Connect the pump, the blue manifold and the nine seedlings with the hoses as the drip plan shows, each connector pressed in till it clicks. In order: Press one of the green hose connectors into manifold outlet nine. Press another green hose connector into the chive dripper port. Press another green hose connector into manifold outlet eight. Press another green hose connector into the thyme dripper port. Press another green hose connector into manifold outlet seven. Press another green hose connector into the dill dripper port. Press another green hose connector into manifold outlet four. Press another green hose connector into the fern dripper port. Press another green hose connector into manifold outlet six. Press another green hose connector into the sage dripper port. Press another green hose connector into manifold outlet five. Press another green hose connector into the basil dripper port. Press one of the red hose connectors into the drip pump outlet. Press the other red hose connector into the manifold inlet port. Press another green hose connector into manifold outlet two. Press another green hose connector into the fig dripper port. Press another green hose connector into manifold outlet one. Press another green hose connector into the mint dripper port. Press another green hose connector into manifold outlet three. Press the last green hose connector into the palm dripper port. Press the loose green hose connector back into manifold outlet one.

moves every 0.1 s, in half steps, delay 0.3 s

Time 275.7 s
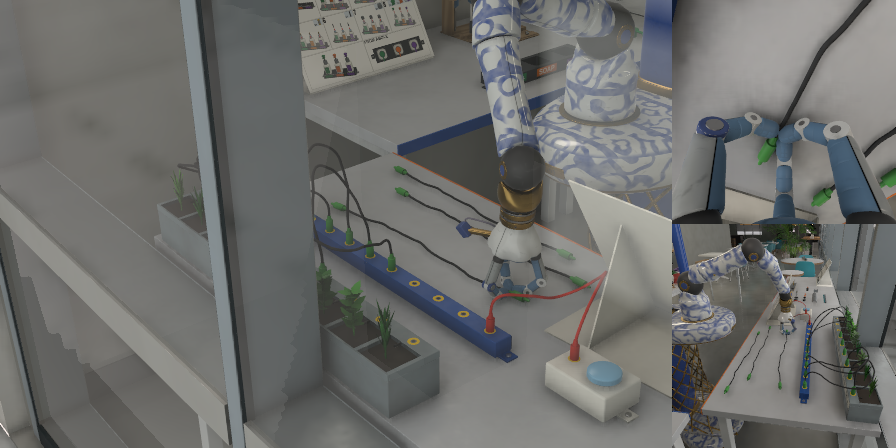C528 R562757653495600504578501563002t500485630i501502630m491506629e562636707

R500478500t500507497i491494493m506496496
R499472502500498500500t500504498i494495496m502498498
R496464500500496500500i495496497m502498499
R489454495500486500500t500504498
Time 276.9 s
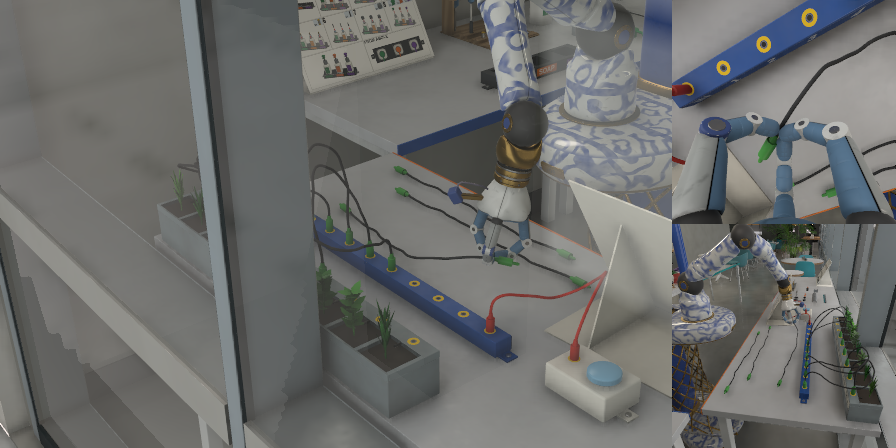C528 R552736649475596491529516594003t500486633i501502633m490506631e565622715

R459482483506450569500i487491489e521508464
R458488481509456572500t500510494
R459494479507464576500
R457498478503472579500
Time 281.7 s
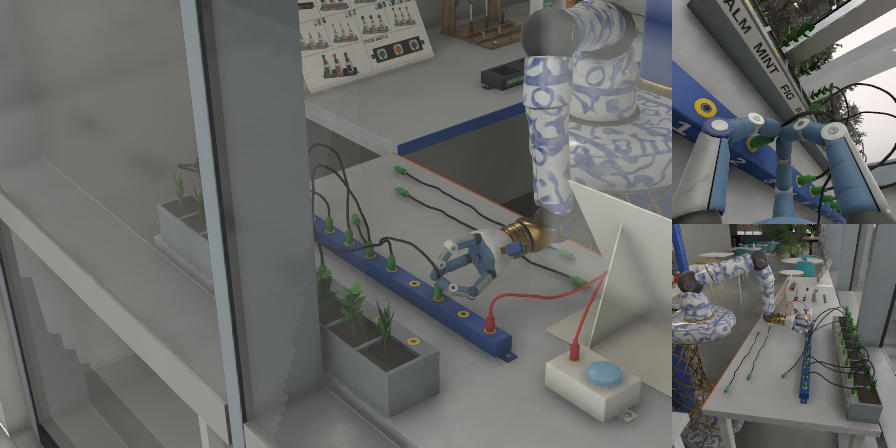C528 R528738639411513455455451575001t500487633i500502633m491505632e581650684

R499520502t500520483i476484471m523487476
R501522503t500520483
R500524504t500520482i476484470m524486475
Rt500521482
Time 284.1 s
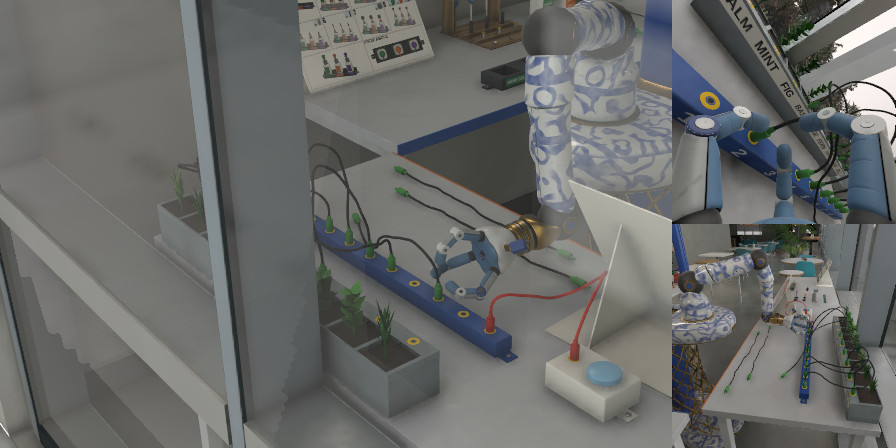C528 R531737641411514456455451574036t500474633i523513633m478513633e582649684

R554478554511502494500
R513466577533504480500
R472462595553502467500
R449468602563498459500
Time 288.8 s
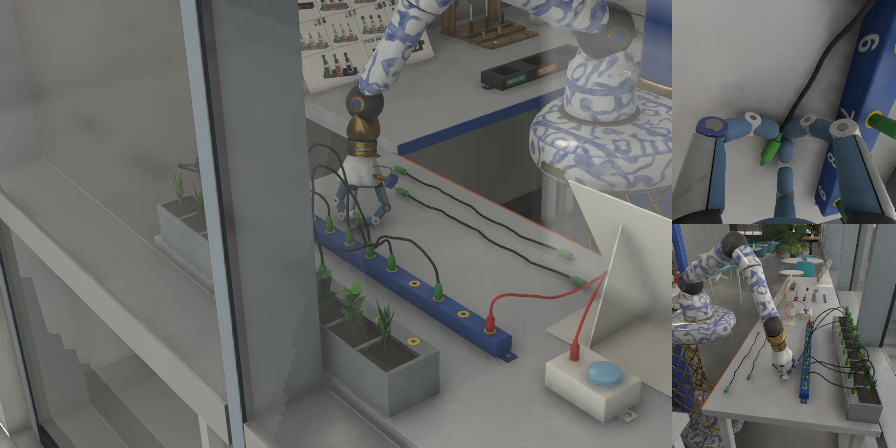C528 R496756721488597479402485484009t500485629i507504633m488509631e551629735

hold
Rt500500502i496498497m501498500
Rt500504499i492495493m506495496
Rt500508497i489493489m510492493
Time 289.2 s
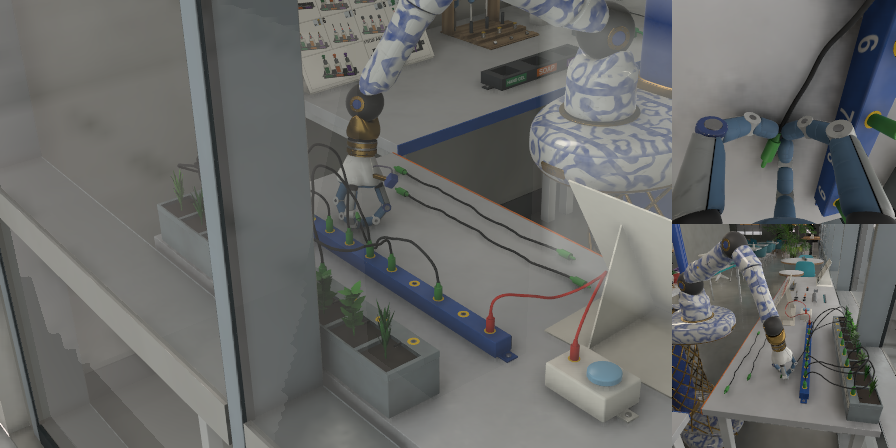C528 R496756721488597479402485484008t500484630i504503633m488509631e551629735

Ri489493490
Rm508494495
hold
hold
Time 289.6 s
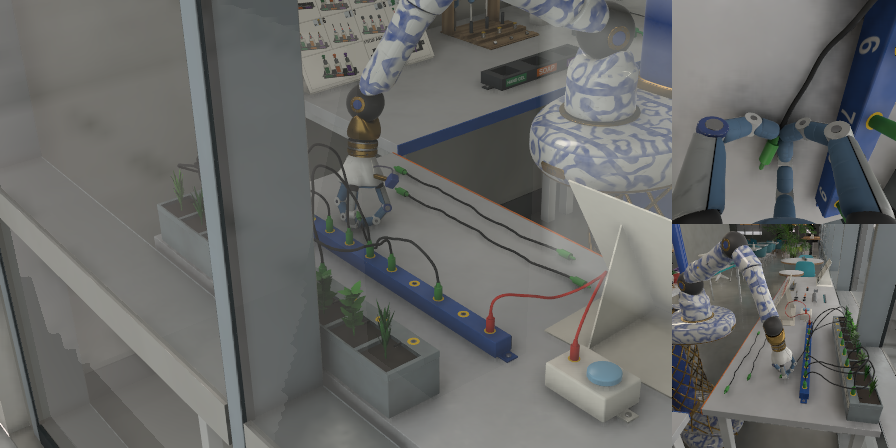C528 R496756721489597479402485484004t500486629i502502632m490507630e551630735

hold
hold
hold
hold
hold
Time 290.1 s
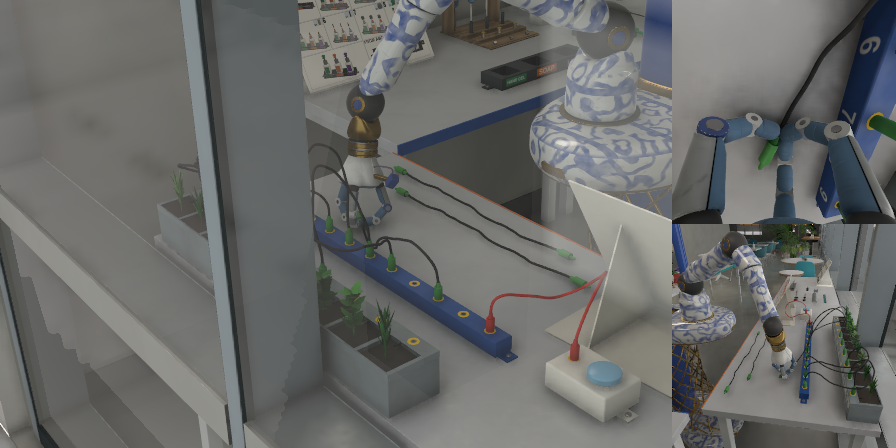C528 R496756721489597479402485484002t500486629i502502631m491506630e551630735

Rt500507498
hold
R497504501
R497500501i489492490
R497496501i488492490m508494494
R500490500
R500482500t500505498i491493492m506495495
R500474500t500503500i494495495m502497498
R500466500
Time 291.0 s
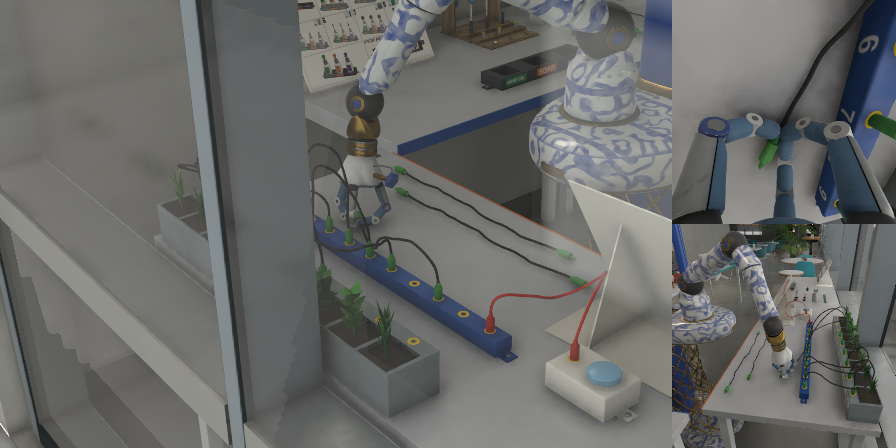C528 R496756721489597479402485484002t500487630i502502632m491506630e551629735

R502454501
R505424498
R507390494i493495494m504497497e556438484
R516376483499502497500t500505499i492494493m505496497
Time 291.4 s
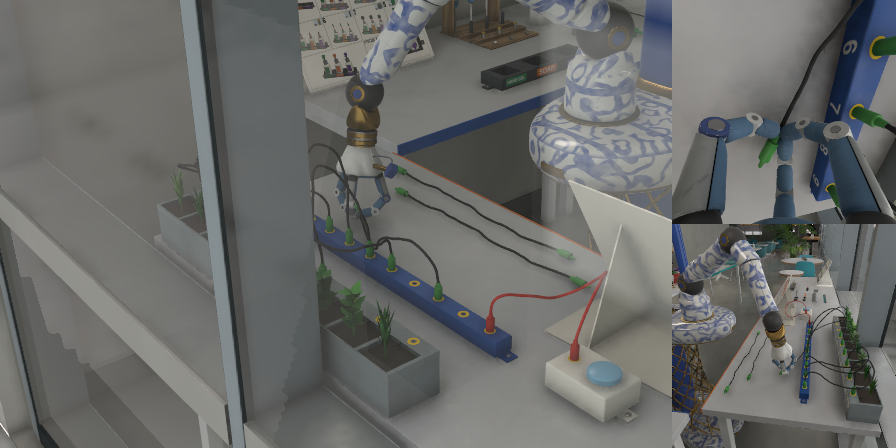C528 R496750721488597478402485484003t500486631i502503633m491507631e553626735

R529380470498506495500t500506498i491493492m506495496
R548406447498516490500t500507497i489492490m508494494
R570434424497528488500t500508496i488491489m509493493
R583454406496536485500t500509495i486491487m510493492
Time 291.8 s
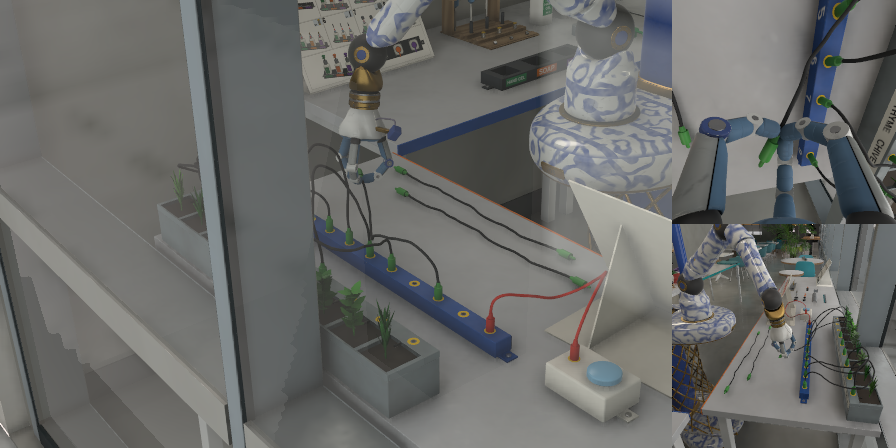C528 R499728719489597478402485485003t500487631i502503634m491507631e564614733

R587464397495540482500
R581468392496540485500
R574468387494540489500
R567468383490542498500
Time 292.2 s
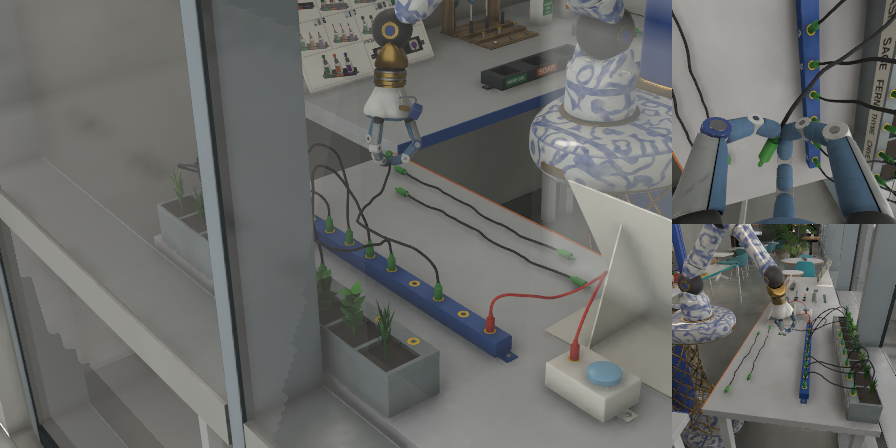C528 R513714703492597477400493506002t500487631i502503634m491506631e579604728

R555468382484546510500t500508495i487491488
R535468377474548523500t500506496i489492490m507495494
R516470371464550534500t500507496i488492489m509494493
R484480372454550543500t500508495i487491487m510493492
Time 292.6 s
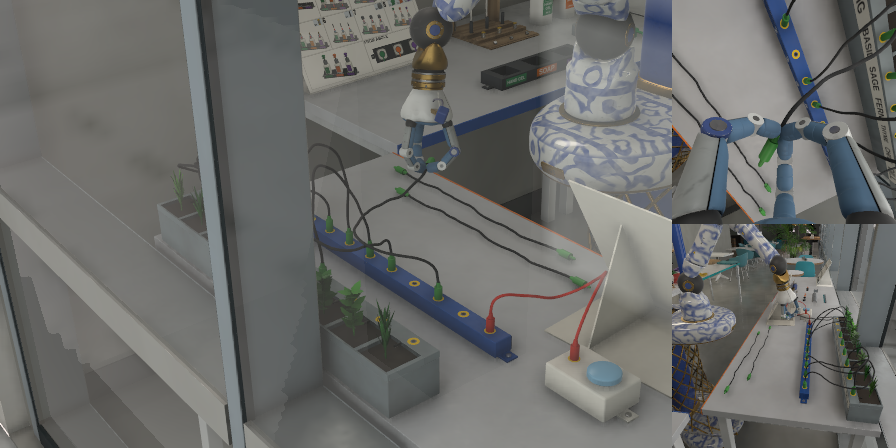C528 R528708679489596474406499535002t500487631i502503634m491506631e593599722

R459496380449548545500t500509495i486491487
R431512397448542546500e412542477
R411522406448534551500e388570457
R401530410452522557500
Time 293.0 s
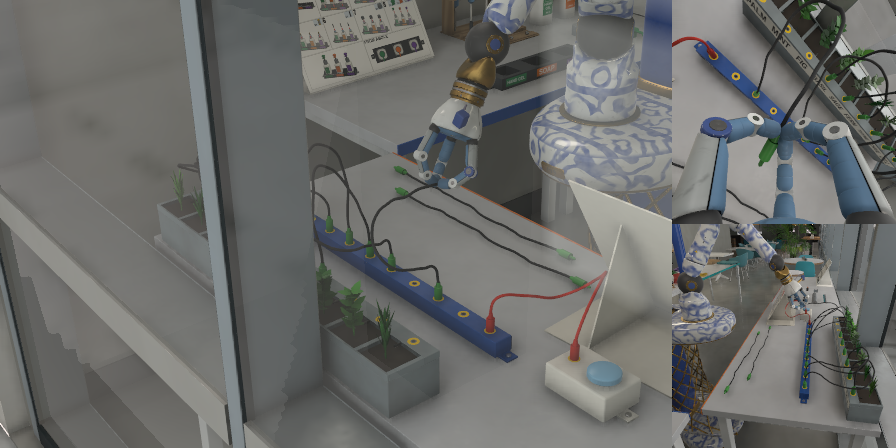C528 R528703652456580459426493567002t500487631i502502634m491506632e604598717

R395544416460514563500
R395554432470510561500
R400562445477510553500i486490487
R426558464487506538500
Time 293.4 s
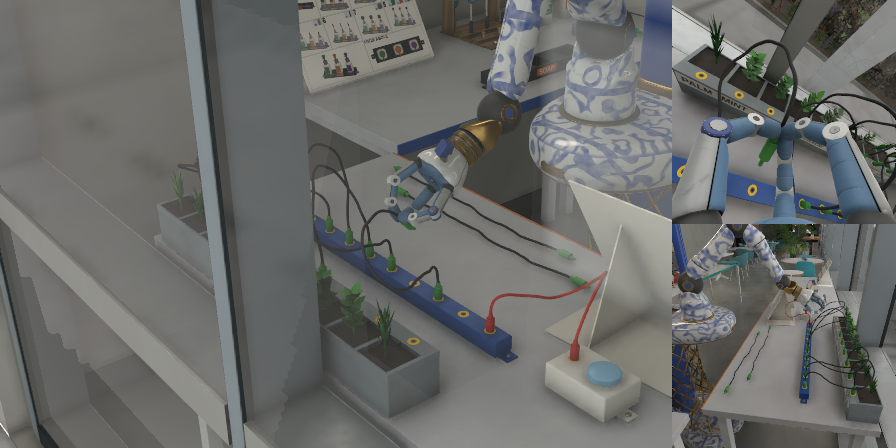C528 R509707632424543452445495583002t500487631i502503634m491506632e586612707

R459550483495502520500
R483528499m511492491
R492512503i487491488m510493492
Rt500507496i488492489m509494493
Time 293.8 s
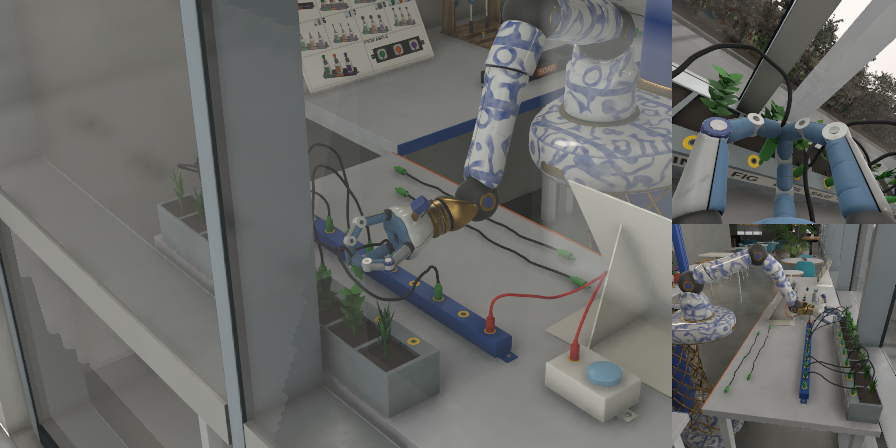C528 R492716622413513453452491587002t500487632i502503634m491506632e574642691

Rt500504498i493494493m504496496
Rt500503499i494495495m503497498
hold
R499500502499502502500
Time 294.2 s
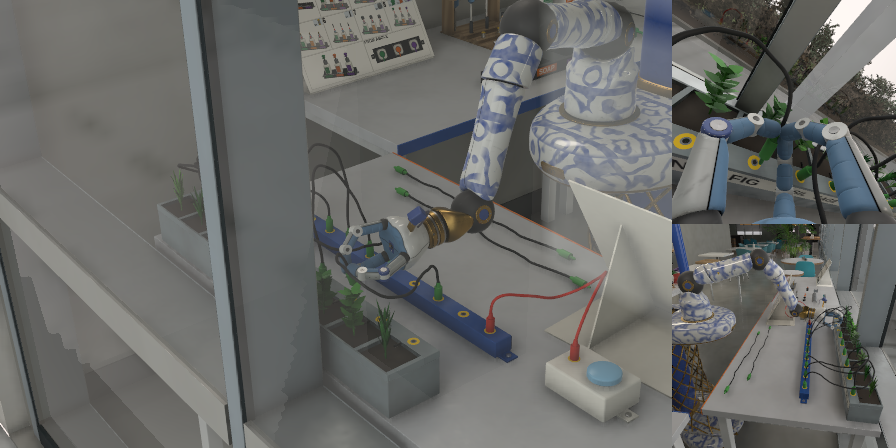C528 R490720621412510453452490587002t500487632i502503634m491506632e573647690

R498504499498508504500m504497497
R500508496498518504500
R502512492497524505500
R501512494497526505500
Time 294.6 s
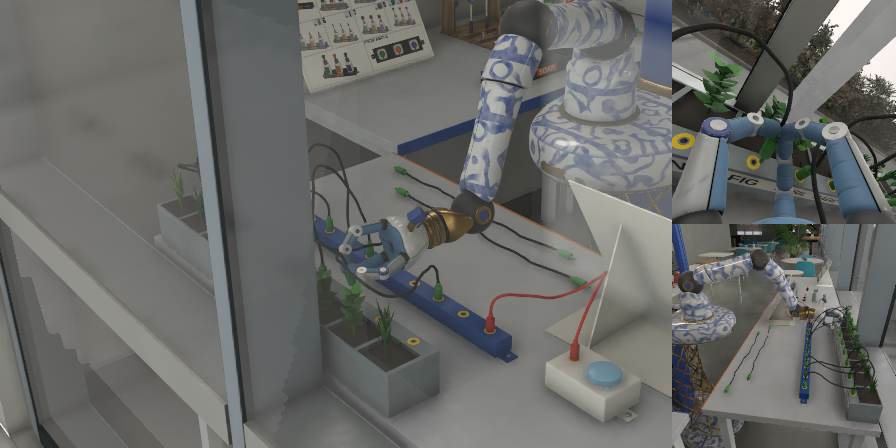C528 R490720622412509454453489588002t500487632i502503635m491507632e573648690

R496514498498518504500t500504498i493494494
R493512501499508502500
R492512503
R490512502
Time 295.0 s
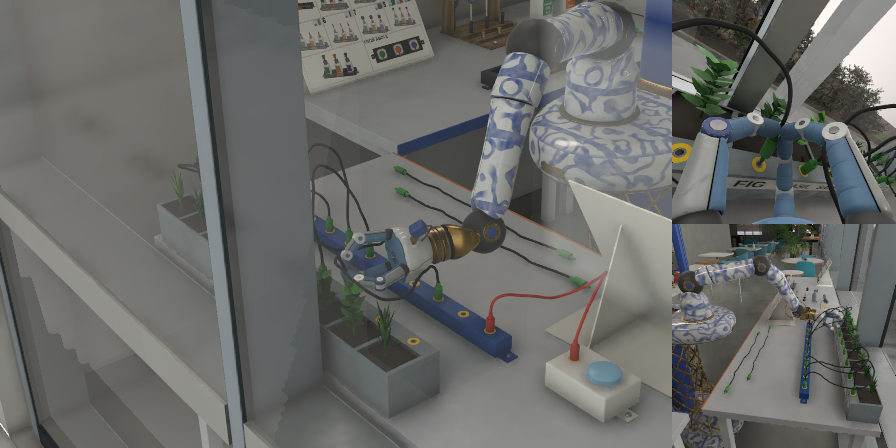C528 R490722621405505468468490594002t500487632i502503635m491507632e575655686

R492512503
R494514504i493494493m504496497
R500512504496500498500t500505497i492494492m505496496
R506510505493500497500t500506496i491494491m506495495
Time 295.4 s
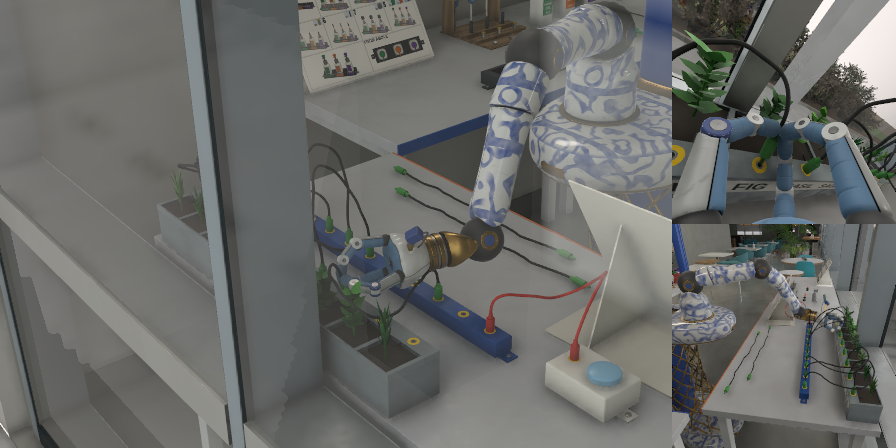C528 R488724621405505470470490595002t500487632i502503635m491507632e575659685

R514508509489500495500t500507496i490493491m506495495
R520508509487500494500i489493490m507494495
R520510509489500495500t500508495i489493489m508494494
R515512507493500497500i488493488m508494493
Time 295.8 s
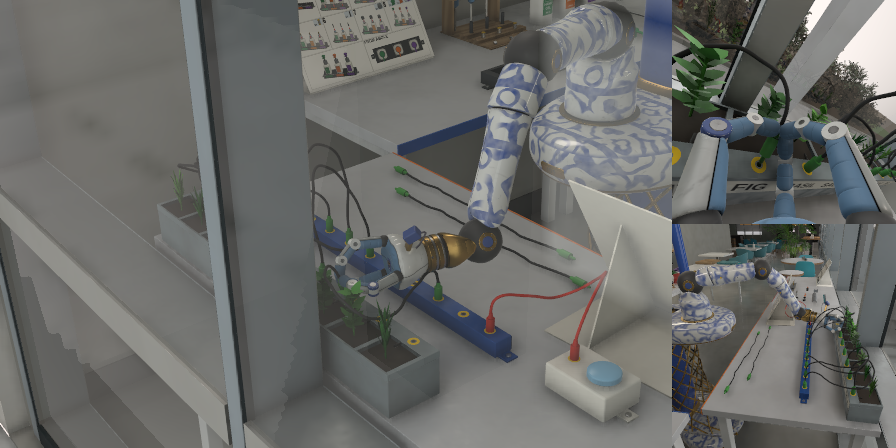C528 R488725622405504470470494595002t500486633i502502635m491507632e574660685

Rt500510494i487492488m509493493
Ri486492487m509493492
Rt500511493i485492486
Ri485491486m510492491
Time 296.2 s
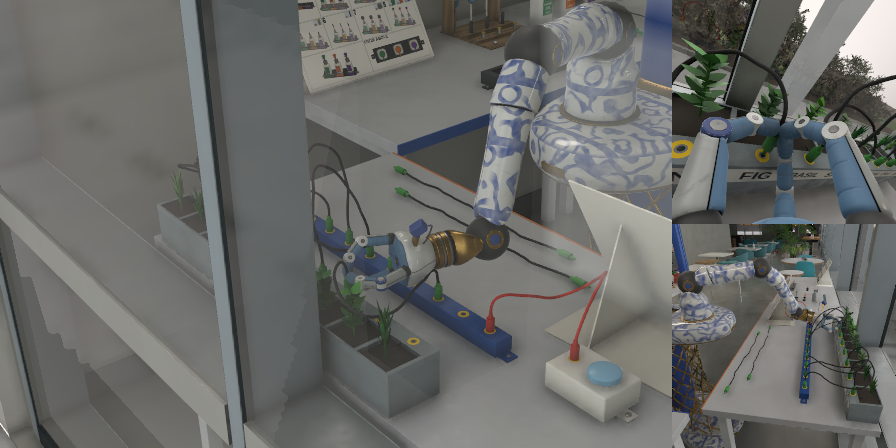C528 R491725623405504470470502595002t500486633i503502635m492506632e575658686

hold
R500496500
R500478500
R499466502510500502500
R501468503521500507500
R500480500521500507500
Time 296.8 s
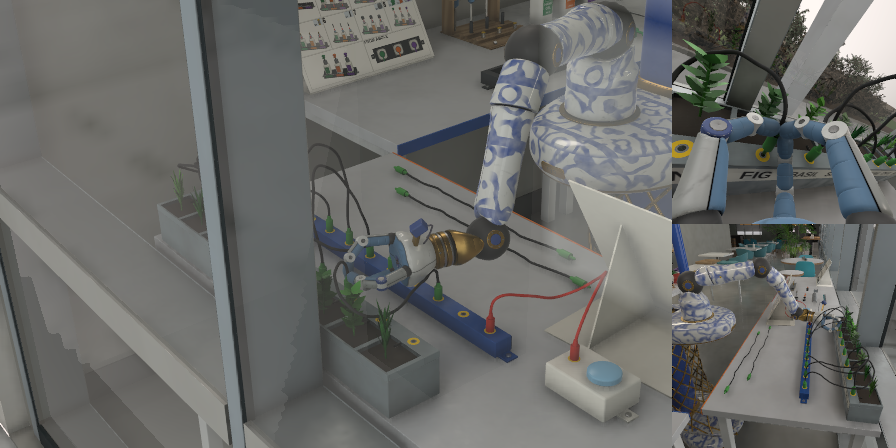C528 R491724623405505470470502595002t500486633i503502635m492506632e575657686

hold
hold
Rt500511493
hold
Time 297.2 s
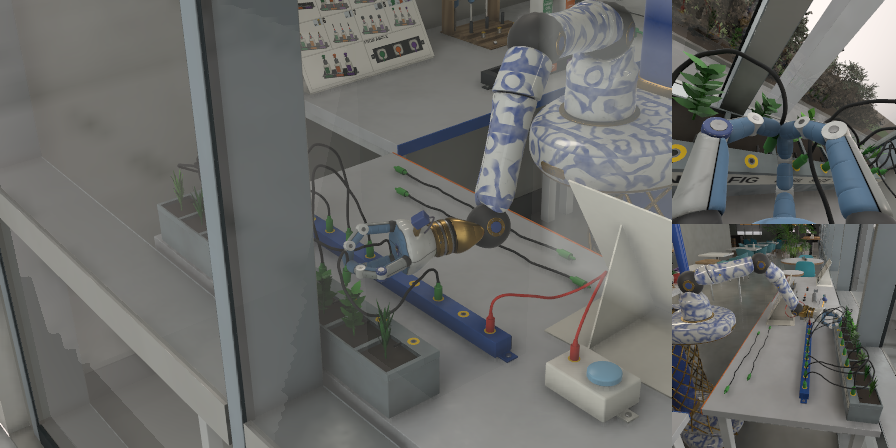C528 R491719623405505470470490595001t500486633i503502635m492506632e576652686

hold
hold
hold
hold
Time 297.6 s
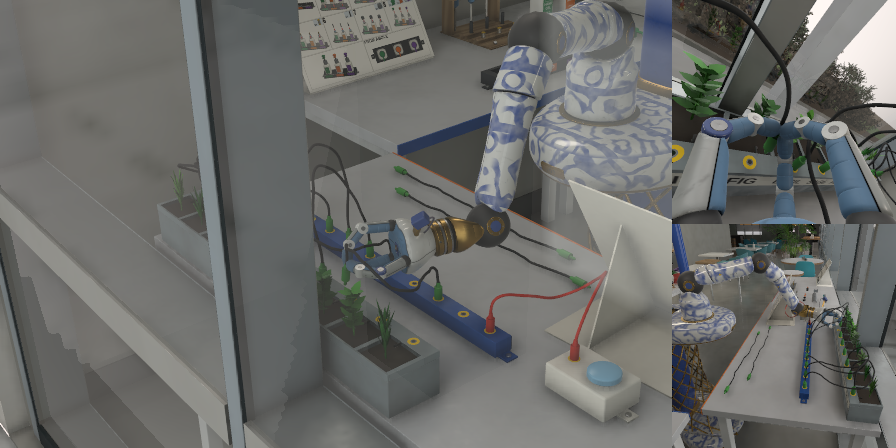C528 R491719623405505470470490595001t500487633i503502635m492506632e576652686

Rm511492491
R502500501499500497500
R503506499492500488500
R503512499484502477500
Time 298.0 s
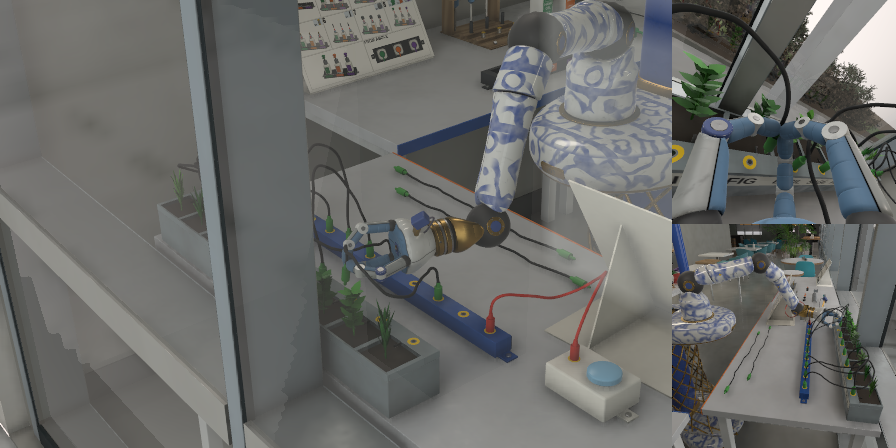C528 R491719623405505470470490595001t500487633i502502635m492506632e576652686

R502516501482504472500
R504516500482502472500i485491485
R503510499489500482500
hold
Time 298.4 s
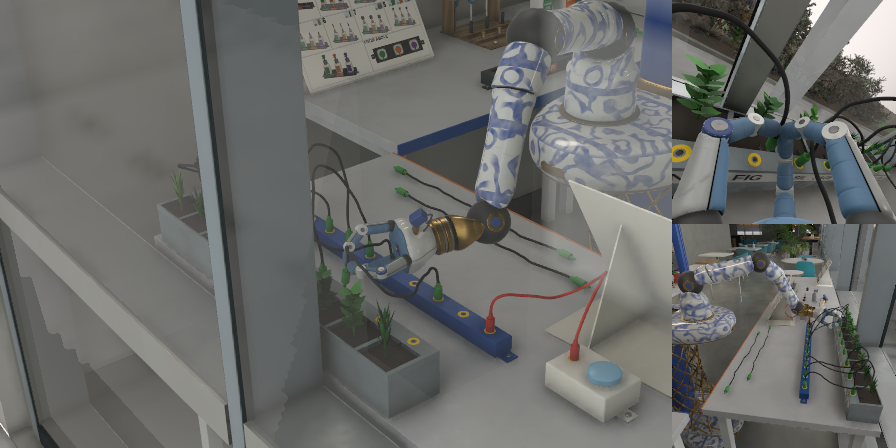C528 R491720623405511470470497595001t500487633i503502635m492506632e575650687

hold
R500498500501500498500
hold
hold
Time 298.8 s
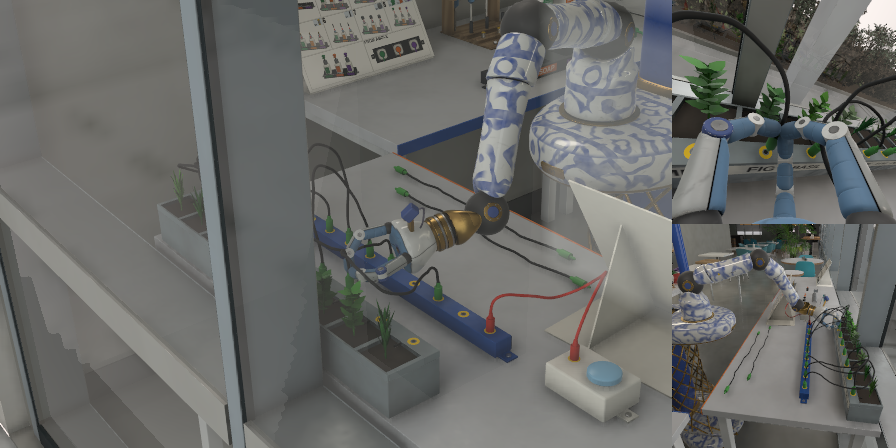C528 R492723623407521470471509595001t500487633i502502635m492506632e573648689

R501500503495502496500
R501502503492504490500
R499506502492502490500
R496510500
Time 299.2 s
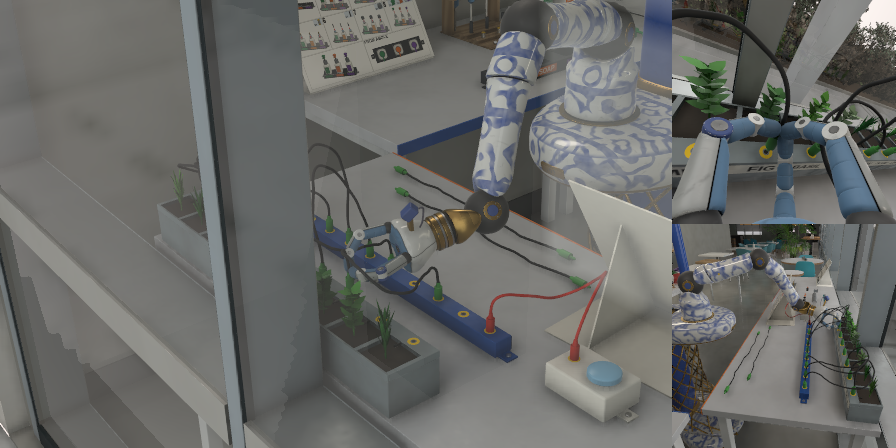C528 R492723623407522470471509595001t500487633i502502635m492506632e573647690

R494514499500500500500
R493512501
R495512502
R496514500
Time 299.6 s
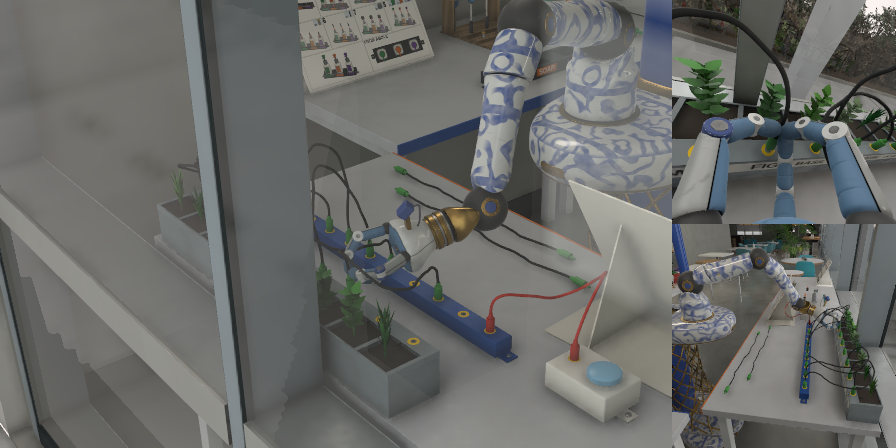C528 R491724623408525470473515595001t500487633i502502635m492506632e572647691

R498512499
R502512501
R506512501
R511512501
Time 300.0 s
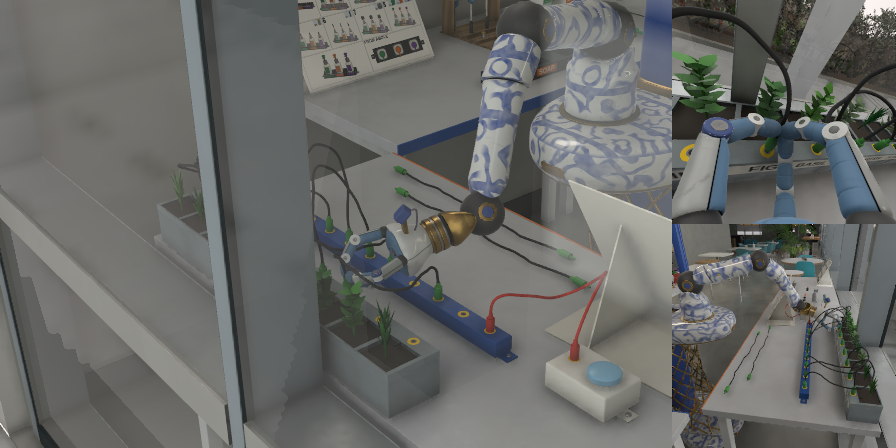C528 R490726623408524470473515595001t500487633i503502635m492506632e572649690

hold
R506510501
hold
hold
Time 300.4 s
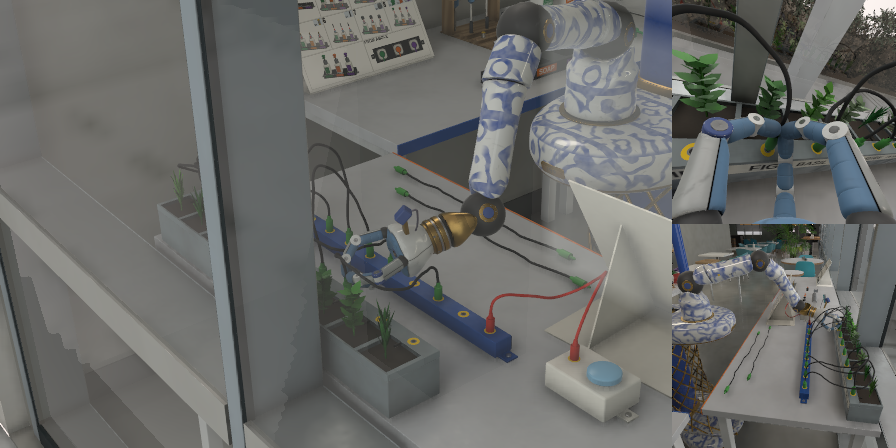C528 R491726624408525470473515595001t500487633i503502635m492506632e572649690

hold
hold
R501508498533492515500
R500508496566486533500
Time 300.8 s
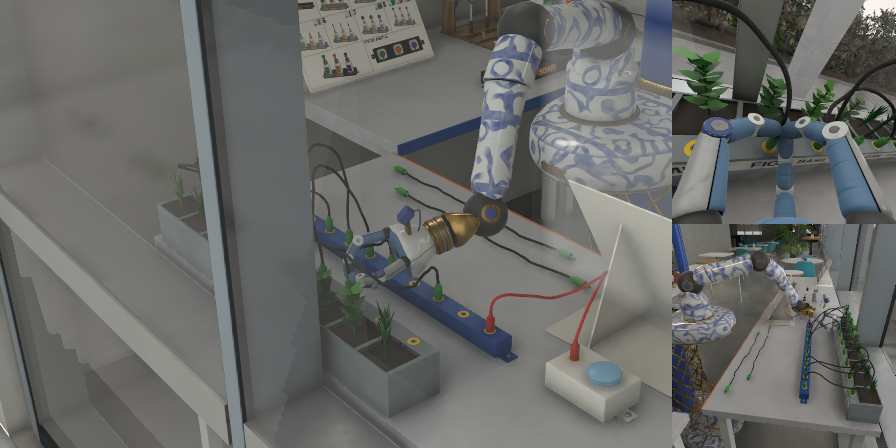C528 R492726624408524470473515595001t500487633i503502635m492506632e572649690

R499508493584482543500i485491486m510492491
R496508494580484541500t500507496i489492490m507494494
R496508498552490526500t500504498i493494493m504497496
R497508501522496510500
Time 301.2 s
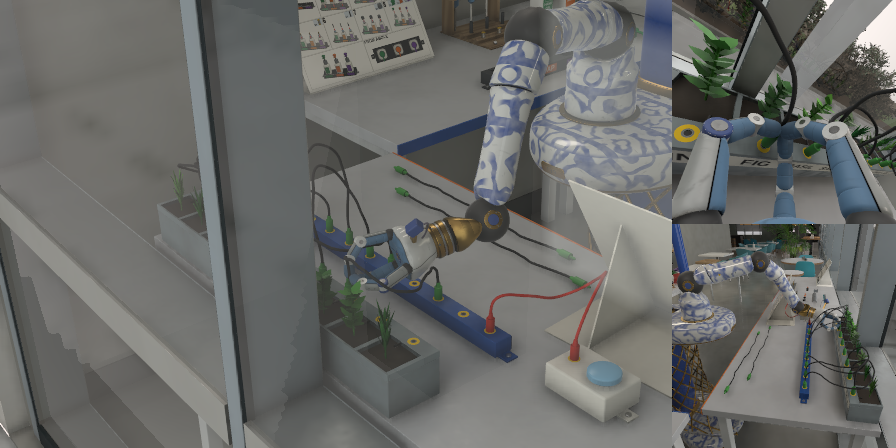C528 R492726623406519471467483593001t500488632i502503635m492506633e575650688

Ri493493493m504496496
hold
Rm505497497
Rt500502499i491494492m506497496
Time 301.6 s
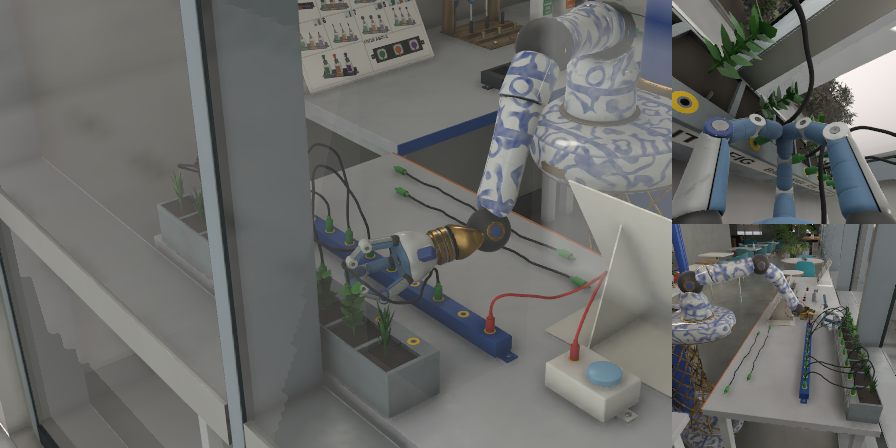C528 R491726622406513470467451581000t500490630i503503635m491506632e579654684

Rt500503499i490494492m506496496
Ri489493491m507496495
Rt500504498i489493490
Ri488492490m508495494
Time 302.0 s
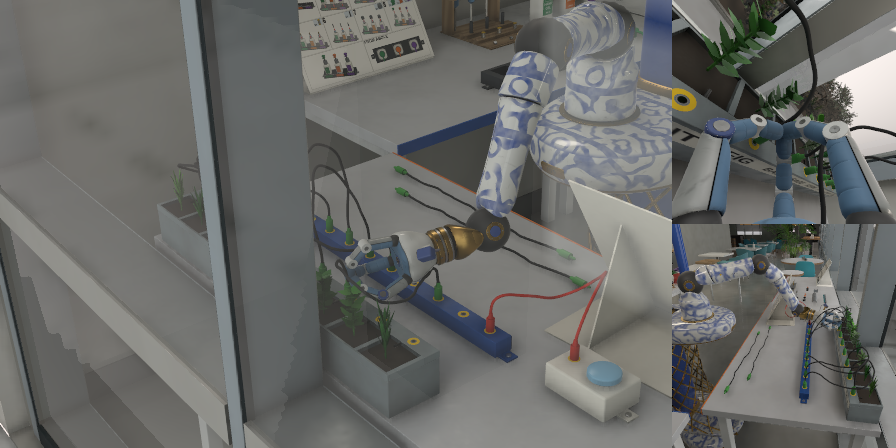C528 R491726622406513470467451581000t500491630i503502635m491505632e579654684

R499504497t500504498i487492489m509495493
R499508497t500505498i487492488
R501512498t500505497i486491487m510494492
R500518500t500506497m511494492
R500524500t500506496i485490486m512493491
R500526500i483490485m512493490
R500528500t500507496i483489484m513492489
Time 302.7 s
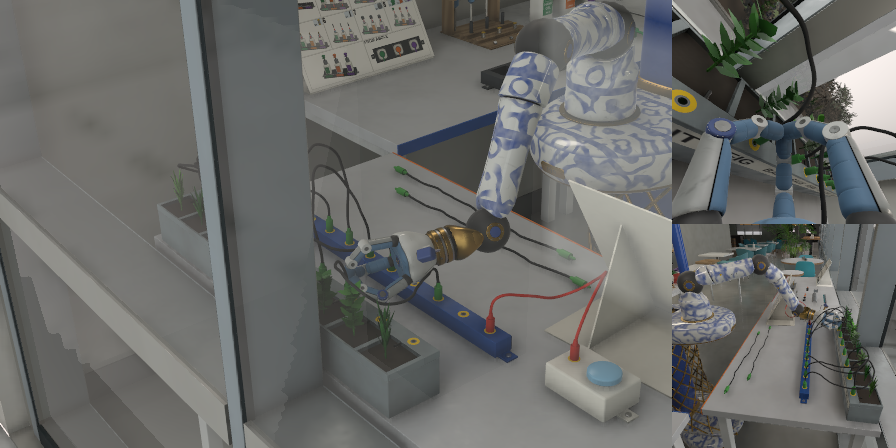C528 R491726622406513470467451581000t500491630i503502635m491505632e579654684

R500528500t500507495i482488483m513491488
Rt500507495i481488482m514491487
Rt500508494i481487481m515490486
hold
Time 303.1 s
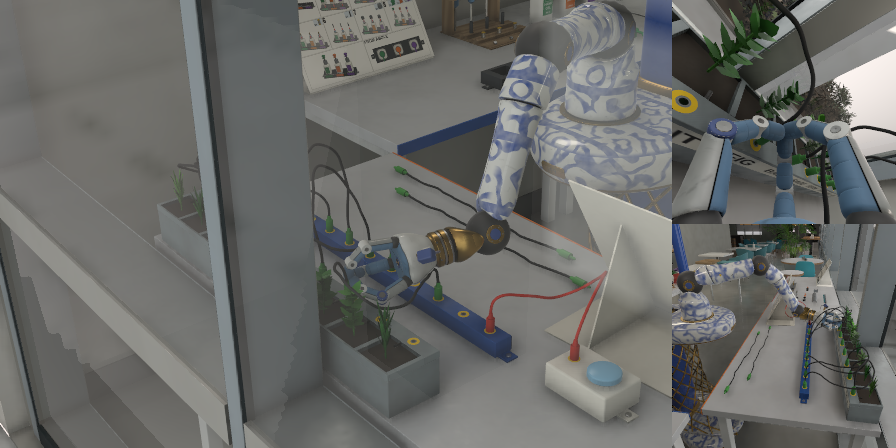C528 R491726622405512470468451581000t500492630i504503635m492505633e578656684

Ri479486479m516489485
Rt500509493m516489484
Ri478486478m517489484
Rt500510493i478485477m518489483
Rm517489483
R501518503t500504496i486490485m511492489
R501510503t500500499i496496493m505496495
R499504502t500491502i509503497m494502499
R500502500t500485504i516507498m489505500
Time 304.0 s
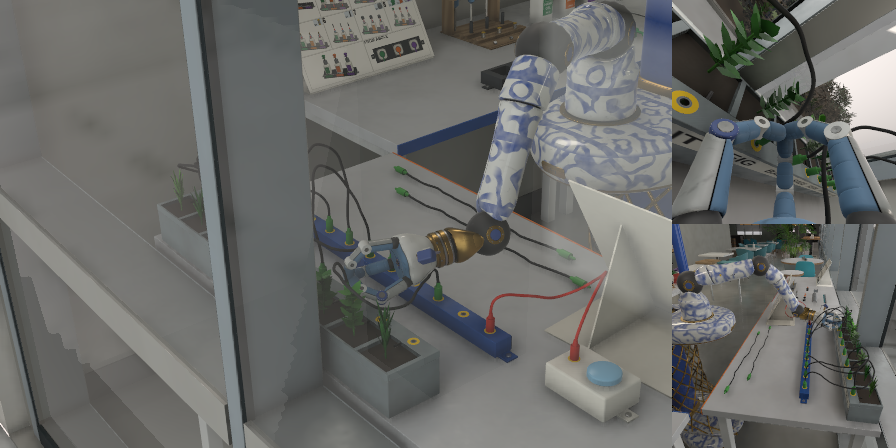C528 R491726622405512470468451581000t500494630i504504635m493506633e578656684

R500500500t500477505i522510498m486508501
Rt500476505i515508500
Rt500485501i507504500
Rt500500499i501501501
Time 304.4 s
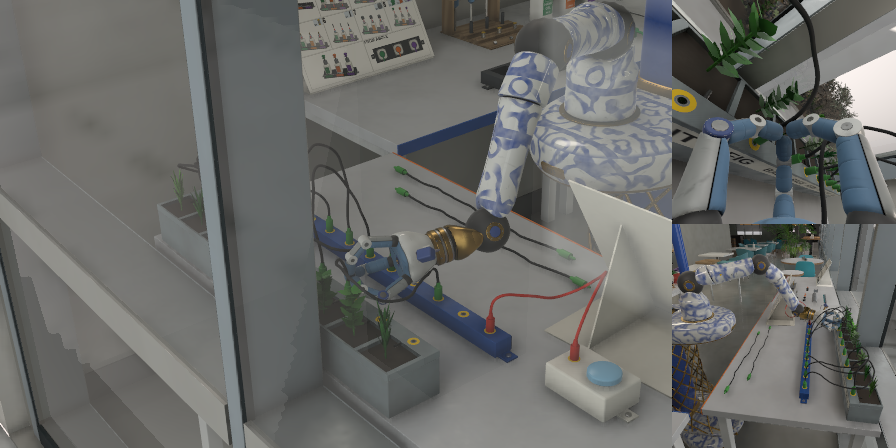C528 R491726622406513470467451581013t500487630i513508632m487508632e579654684

Rt500506499
Ri499500501
hold
hold
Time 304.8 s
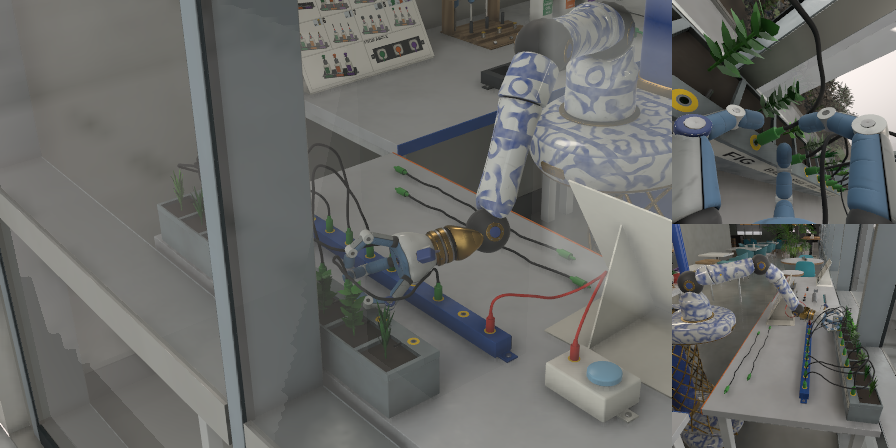C528 R491726622406513470467451581038t500469633i523513632m478513633e579654684

R496496500t500501500m502499500
R494494499t500504500i496498501m505497500
R494494499
Rt500505499i496498500m505497499
Rt500504500i495497500m505497500
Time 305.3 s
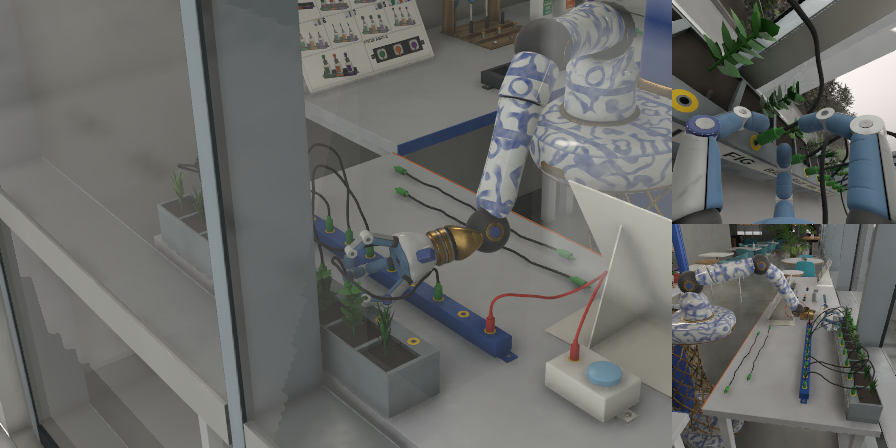C528 R491726622406513470467451581035t500474633i522513632m478513633e579654684

Rt500504500i495497500m505497500
Rt500503500
Rt500504500i495497499m505497500
Rt500504500i494496499m505497500
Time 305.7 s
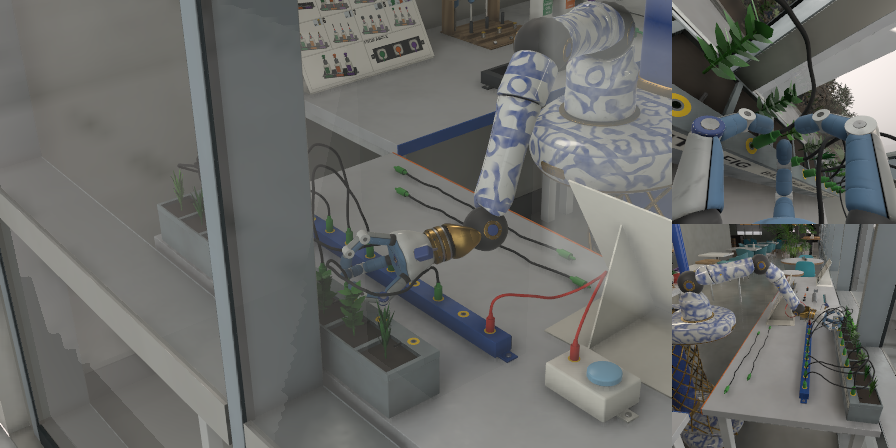C528 R490725622406513470467451581025t500479633i519511633m483510633e578654684

Rt500504500m505497500
Rt500505500i494496499m505497500
Rt500505500i499499499m505497500
Rt500502500i499500498m501499499
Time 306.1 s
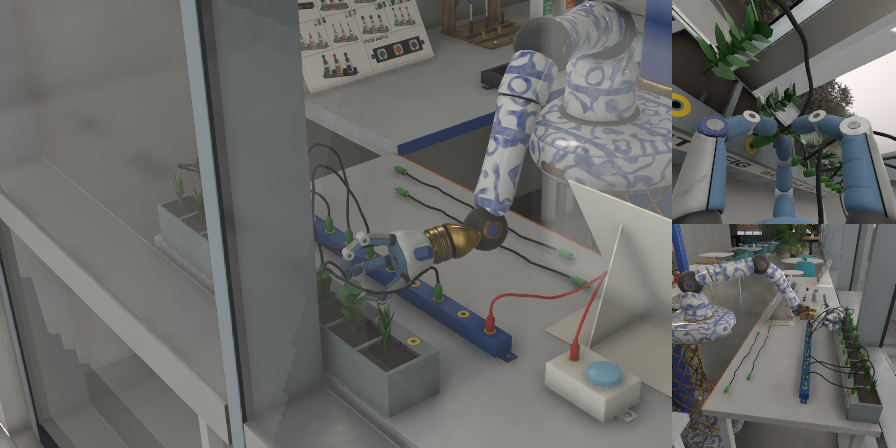C528 R490725622406513470467451581016t500483633i516509634m488507633e578654684

Rt500508494i486493490m511493490
Rt500515487i476487480m520488479
Rt500521482i471483472m526484470
Rt500518485i478487479m523486476
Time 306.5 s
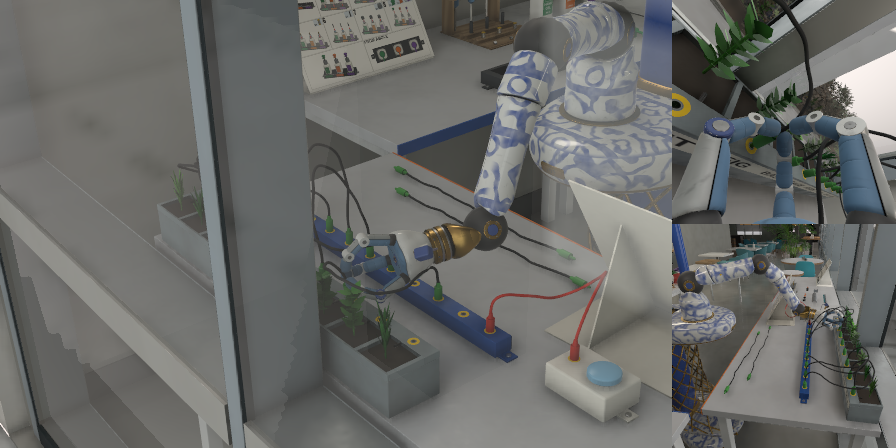C528 R490725622406513470467451581009t500487634i514508635m493505634e578654684

Rt500516488i481490484m519488482
Rt500513490i485494489m515489487
Rt500511492i488496492m512491490
Rt500509494i490497494m509492493
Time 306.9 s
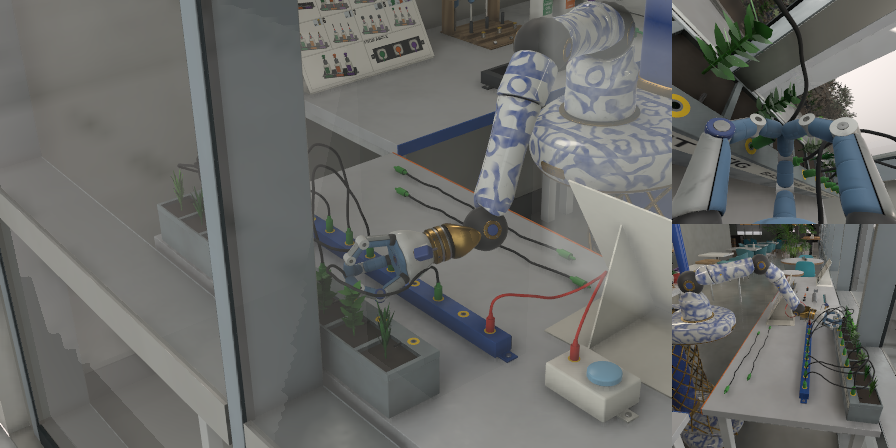C528 R490725622406513470467451581000t500490633i507501629m497504630e578654684

Rt500506496i493499497m506494496
R503502503t500504497i496501499m504496498
R508504506i496500499
R508508506t500505496m504495497
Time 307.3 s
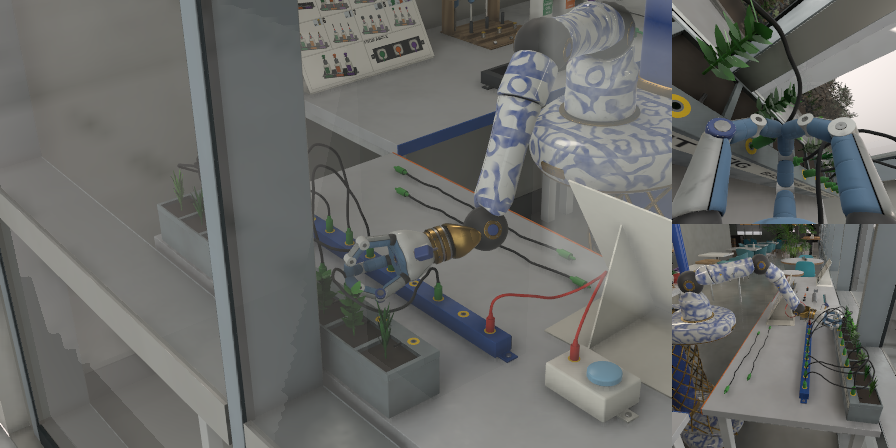C528 R490725622406513470467451581000t500489633i507501630m497504631e578654684

R505512504
R501516503i495499498e504510495
R502520501t500506495i494499497m505494496e505514494
R502524501t500507495i493498496m506493495
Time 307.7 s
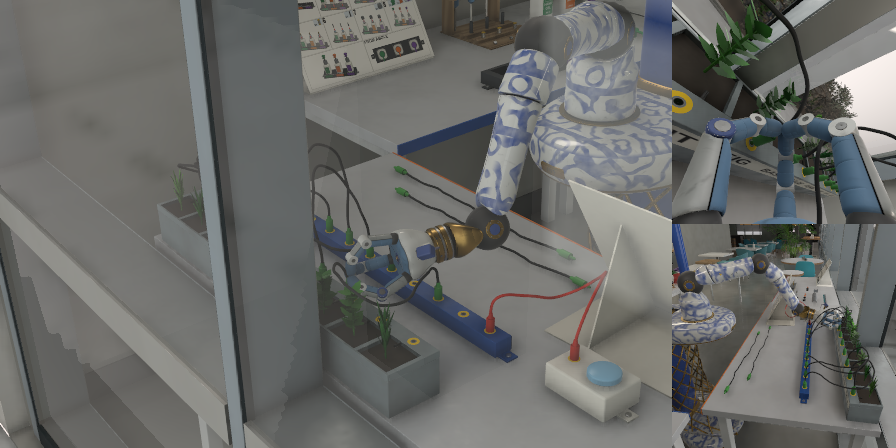C528 R491725622406513470467451581000t500489634i507502632m497504633e579653684

R501524503t500508494i492497495m506492494
R501524503m507491494
Rt500509493i490495494m507491493
Rm508490493
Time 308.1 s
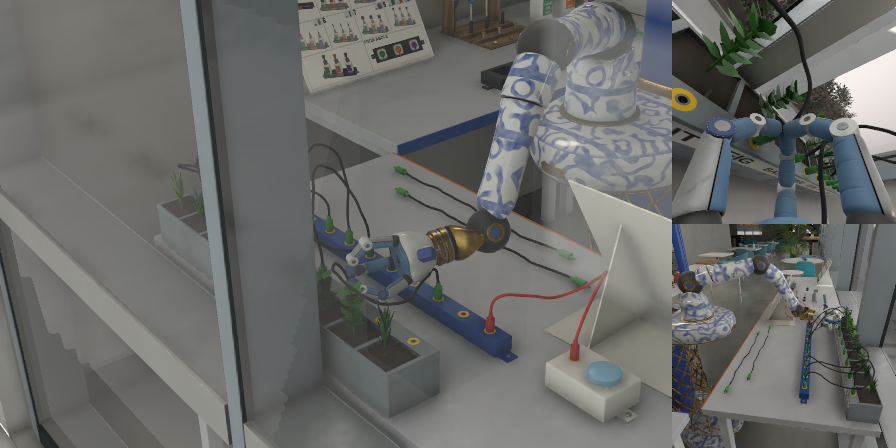C528 R491726622406512470468451581002t500489635i508503632m498506633e579655683

Ri488495493m509490492
Rt500510492i488494492m509489491
Rt500511491i487494491m510489490
R499520506i486493491
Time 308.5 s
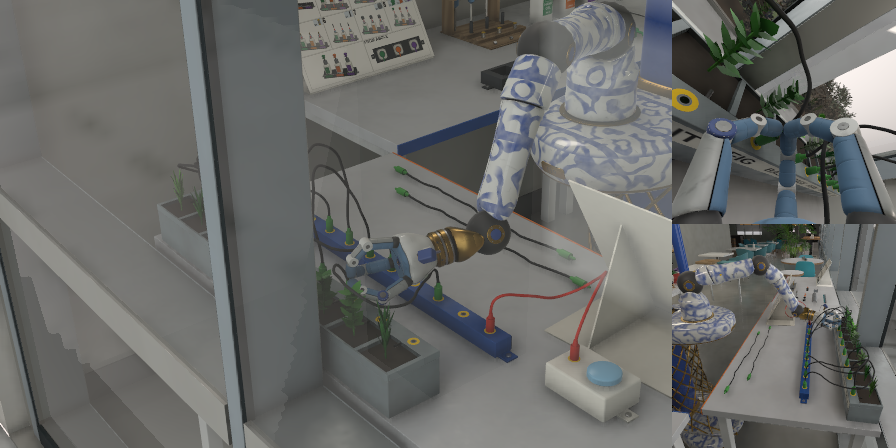C528 R492726622406512469468451581002t500489635i509504632m498507633e579655683

Rt500512490i486493490m511488489
Ri485493489m512488488
R500518504t500513490m513487488
Rt500513489i484492488m513487487
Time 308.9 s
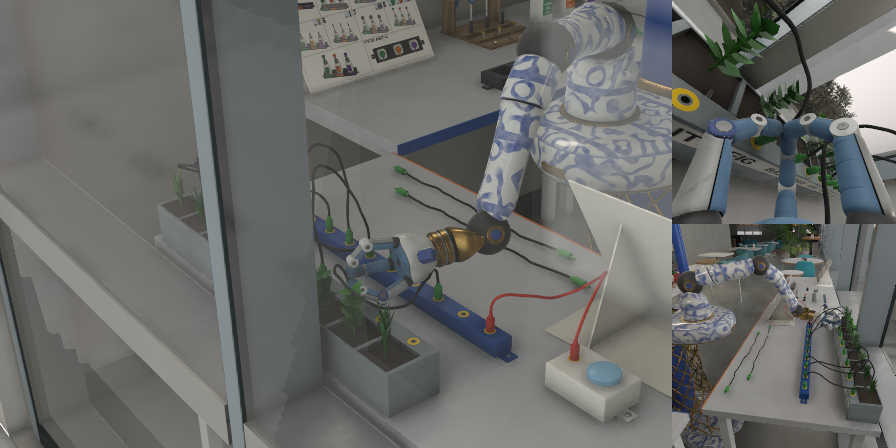C528 R492726622406512469467451581001t500489635i508503632m498507633e579655683

Rt500514489m514486486
Rt500515488i483492487m514486485
Rt500515487i482492486m515486484
R499512506t500516487m516485484
